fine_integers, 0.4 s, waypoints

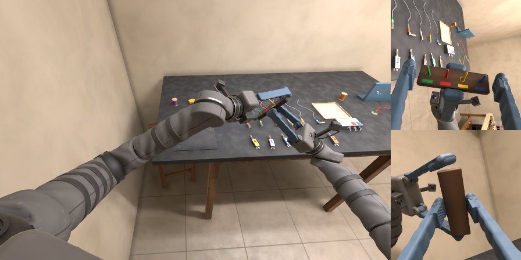R 633 -61 266, 13 83 54, 99 -15 -1, 32. L 632 -38 280, 74 -60 -31, -7 -52 85, 124. Camera 98 27 631, 68 24 -69, 33 -94 0
63291,-6064,26590,-8626,-7272,-15563,3249,63173,-3824,27953,19434,4158,9035,12354

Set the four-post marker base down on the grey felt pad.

63292,-6071,26597,-8628,-7273,-15564,2198,63201,-4024,27828,19440,4154,9035,9954
